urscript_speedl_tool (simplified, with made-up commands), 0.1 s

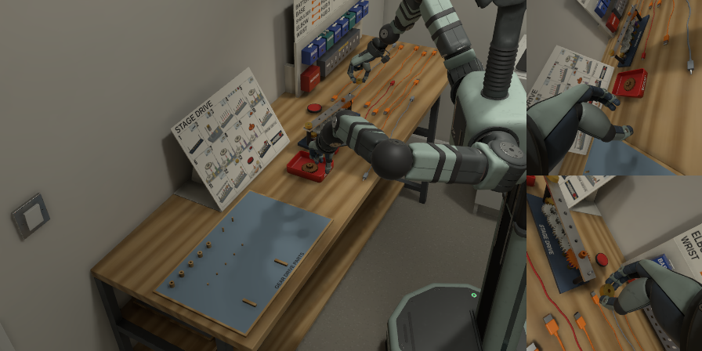R 278 1070 1904, 1 100 0, -97 1 25, 18, tips 13 23 104, 20 54 105, 6 54 105, -8 34 48. L 107 1064 1398, 0 100 0, 37 0 -93, 40, tips 13 -13 105, 20 -65 105, 6 -66 106, -9 -34 55. Base. Camera 1203, -4 62 79, 100 7 0

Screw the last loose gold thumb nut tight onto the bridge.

right: speedl(in_tool([0.018, 0.021, -0.008, 0.00, 0.03, -1.66]), a=5)
right: rq_move(245)
right: set_thumb([0.000, 0.000, 0.000])
right: set_index([0.000, 0.000, 0.000])
right: set_middle([0.000, 0.000, 0.000])
right: set_ring([0.000, 0.000, 0.000])
left: speedl(in_tool([0.000, 0.000, 0.000, 0.00, 0.00, 0.00]), a=5)
left: rq_move(127)
left: set_thumb([0.000, 0.000, 0.000])
left: set_index([0.000, 0.000, 0.000])
left: set_middle([0.000, 0.000, 0.000])
left: set_ring([0.000, 0.000, 0.000])
set_base([0.000, 0.000, 0.00])
